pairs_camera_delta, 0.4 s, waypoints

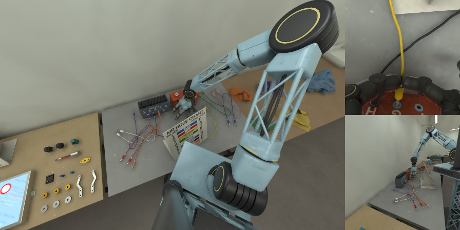R 109 -40 956, -1 44 90, -89 40 -21, 0, tips 0 -14 159, 30 102 173, 0 8 160, -30 102 172. Camera 866, 0 -46 -89

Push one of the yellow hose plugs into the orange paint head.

position x=-8 y=-19 z=+9 rotation rx=+4.4 ry=-4.1 rz=-2.7 grip=+1 thumb thumb_x=+0 thumb_y=+5 thumb_z=-3 index index_x=+0 index_y=-4 index_z=+2 middle middle_x=+0 middle_y=-8 middle_z=-4 ring ring_x=+0 ring_y=-4 ring_z=+3
